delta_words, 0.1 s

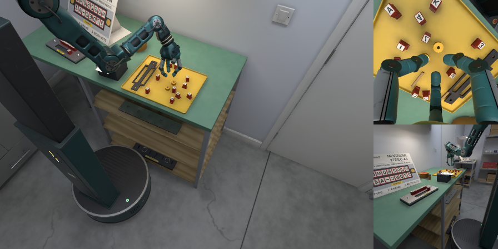R -47 827 880, -3 99 -16, -95 2 30, 29, tips 0 -23 153, 20 12 153, -19 11 153. Base. Camera 1836, 4 82 56, 100 -5 0

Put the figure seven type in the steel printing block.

R right 28 down 17 near 28 tipaway 1 open 1t500500500i500500500m500500500 B500500500
